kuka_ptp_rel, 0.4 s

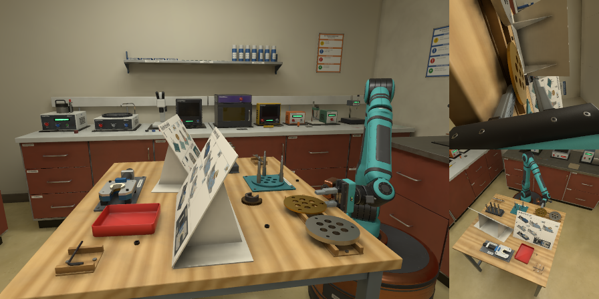R joints -75 -2 135 67 -66 48, 397 510 883, 95 30 -3, 3 1 100, 34. Base. Camera 587 1414 1262, 15 -96 -23, -99 -15 0

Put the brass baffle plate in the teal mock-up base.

PTP_REL {A1 -0.05, A2 -1.65, A3 -1.38, A4 1.40, A5 1.16, A6 -3.17}
GRIP(0.0)
